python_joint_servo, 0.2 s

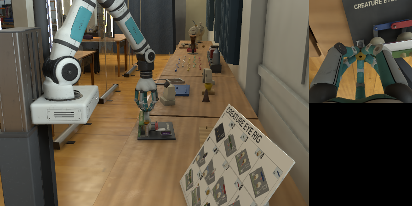R joints -42 19 124 -1 36 -164, 380 283 88, 1 -1 -100, -90 -44 0, 20, tips 0 -18 145, 17 -6 146, 11 15 146, -10 14 146, -16 -6 146. Torso joints 656. Base. Camera 401 -1312 551, 1 96 -26, 100 -1 0
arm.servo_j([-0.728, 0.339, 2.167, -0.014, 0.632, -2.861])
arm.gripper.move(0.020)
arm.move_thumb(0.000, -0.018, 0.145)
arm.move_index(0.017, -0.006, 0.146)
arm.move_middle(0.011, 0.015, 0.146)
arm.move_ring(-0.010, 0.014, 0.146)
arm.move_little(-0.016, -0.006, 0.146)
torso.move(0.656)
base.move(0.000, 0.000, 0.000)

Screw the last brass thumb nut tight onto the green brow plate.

arm.servo_j([-0.723, 0.338, 2.171, 0.001, 0.624, -2.677])
arm.gripper.move(0.005)
arm.move_thumb(0.000, -0.007, 0.140)
arm.move_index(0.001, -0.001, 0.137)
arm.move_middle(0.002, 0.000, 0.136)
arm.move_ring(-0.002, 0.001, 0.138)
arm.move_little(-0.002, 0.001, 0.138)
